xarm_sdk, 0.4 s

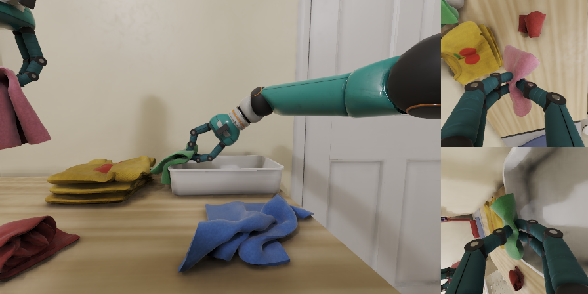R 721 79 880, 22 79 -58, -9 -57 -82, 3, tips 0 -11 145, 12 9 145, -12 10 145. L 519 367 1035, 1 -1 -100, -94 34 -1, 4, tips 0 11 143, 12 -10 145, -12 -11 146. Base. Head 0 6. Camera 185 0 950, 99 0 -10, 0 -100 0
right.set_servo_cartesian([720.5, 79.1, 879.9, -125.3, -2.9, -13.3])
right.set_gripper_position(21)
right.move_thumb(0.0, -10.7, 144.7)
right.move_index(11.5, 8.8, 145.2)
right.move_middle(-11.5, 10.1, 145.5)
left.set_servo_cartesian([519.3, 367.2, 1034.6, -179.4, -0.2, -109.7])
left.set_gripper_position(27)
left.move_thumb(0.0, 10.7, 143.3)
left.move_index(11.5, -10.0, 144.9)
left.move_middle(-11.5, -10.7, 145.8)
base.move(0.0, 0.0, 0.0)
head.move(0.1, 5.8)

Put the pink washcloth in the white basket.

right.set_servo_cartesian([721.3, 55.3, 877.2, -124.9, -2.8, -12.0])
right.set_gripper_position(0)
right.move_thumb(0.0, 4.5, 137.5)
right.move_index(11.5, -0.8, 141.3)
right.move_middle(-11.5, -0.9, 140.8)
left.set_servo_cartesian([519.3, 367.1, 1034.8, -179.4, -0.2, -109.6])
left.set_gripper_position(0)
left.move_thumb(0.0, -0.8, 137.6)
left.move_index(11.5, -1.1, 141.0)
left.move_middle(-11.5, 0.3, 141.5)
base.move(0.1, -0.1, 0.0)
